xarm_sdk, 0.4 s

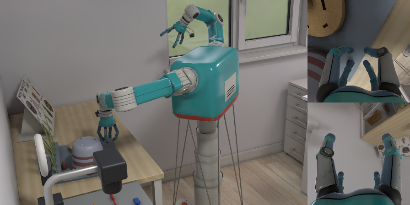R 329 -278 434, 64 1 -76, 53 72 46, 126, tips 0 -73 123, 72 0 123, 0 72 123, -72 0 123. L 372 403 73, 1 0 -100, 34 -94 0, 37, tips 0 25 123, 25 0 123, 0 -25 123, -25 0 123. Base. Camera -674 1853 920, 44 -82 -35, -89 -46 -5
right.set_servo_cartesian([328.9, -277.8, 434.2, 149.2, 27.1, 128.4])
right.set_gripper_position(850)
right.move_thumb(0.0, -72.6, 123.2)
right.move_index(72.4, 0.0, 123.2)
right.move_middle(0.0, 72.4, 123.3)
right.move_ring(-72.5, 0.0, 123.2)
left.set_servo_cartesian([371.8, 403.3, 72.6, -179.9, -0.4, 20.1])
left.set_gripper_position(247)
left.move_thumb(0.0, 25.1, 123.1)
left.move_index(25.0, 0.0, 123.0)
left.move_middle(0.0, -24.9, 123.0)
left.move_ring(-25.0, 0.0, 123.0)
base.move(0.0, 0.0, 0.0)

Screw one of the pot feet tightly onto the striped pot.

right.set_servo_cartesian([328.7, -277.9, 434.3, 149.1, 27.1, 128.4])
right.move_thumb(0.0, -72.5, 123.2)
right.move_index(72.3, 0.0, 123.3)
right.move_middle(0.0, 72.3, 123.3)
right.move_ring(-72.3, 0.0, 123.3)
left.set_servo_cartesian([376.6, 422.5, 74.0, -175.1, -1.6, 3.2])
left.set_gripper_position(250)
left.move_thumb(0.0, 25.2, 123.1)
left.move_index(25.3, 0.0, 123.1)
left.move_middle(0.0, -25.3, 123.1)
left.move_ring(-25.3, 0.0, 123.1)
base.move(0.1, 0.0, 0.0)
